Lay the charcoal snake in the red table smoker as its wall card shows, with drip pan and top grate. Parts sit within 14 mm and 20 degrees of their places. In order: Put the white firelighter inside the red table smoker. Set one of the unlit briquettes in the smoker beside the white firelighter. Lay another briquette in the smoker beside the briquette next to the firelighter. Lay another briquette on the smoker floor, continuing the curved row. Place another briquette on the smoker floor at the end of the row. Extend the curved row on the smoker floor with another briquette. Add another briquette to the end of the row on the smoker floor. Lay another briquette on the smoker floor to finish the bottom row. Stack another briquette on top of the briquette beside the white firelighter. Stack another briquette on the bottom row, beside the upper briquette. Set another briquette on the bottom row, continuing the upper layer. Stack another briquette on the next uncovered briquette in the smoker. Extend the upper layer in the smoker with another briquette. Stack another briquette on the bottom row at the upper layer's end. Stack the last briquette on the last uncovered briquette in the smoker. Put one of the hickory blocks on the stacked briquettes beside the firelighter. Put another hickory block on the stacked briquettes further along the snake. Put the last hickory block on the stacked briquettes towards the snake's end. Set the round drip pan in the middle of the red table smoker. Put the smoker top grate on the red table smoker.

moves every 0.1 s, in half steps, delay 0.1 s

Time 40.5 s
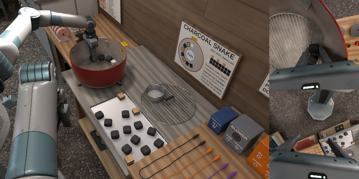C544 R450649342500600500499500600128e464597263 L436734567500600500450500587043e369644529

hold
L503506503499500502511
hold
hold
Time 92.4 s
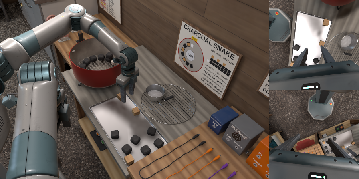C544 R450649342500600500499500600128e464597263 L498716452500600501558500581058e436630508

L533590390498506499500
L533590392
L533592392498506499500
L531590396e575536411
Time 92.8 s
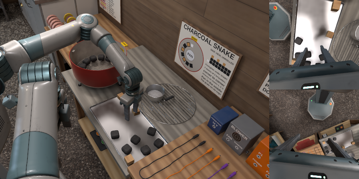C544 R450649342500600500500500600128e464597264 L504730434500600500561500580058e450635496

L531586400e568536410
L526572417500502500500e555530421
L519556438e541526437
L512534464e523512462
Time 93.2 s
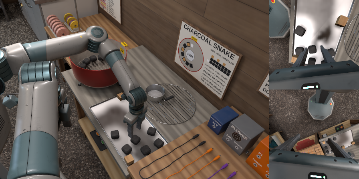C544 R450649342500600500500500600128e464596264 L508743418499600500562500578058e461643482

Le514498478
hold
hold
L502504501
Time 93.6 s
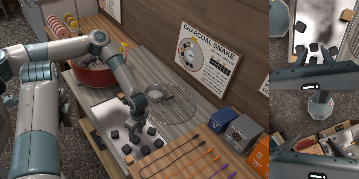C544 R450649342500600500500500600128e464596264 L509746415499600500562500578058e464645478

L504504502
L505516502498502499500
L506534501
L506544501
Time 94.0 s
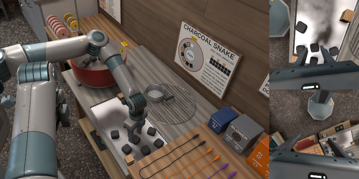C544 R449649342500600500499500600128e464597264 L508747414500600500562500578058e463646478

L504542500
L504530500
L503518499
L502512501
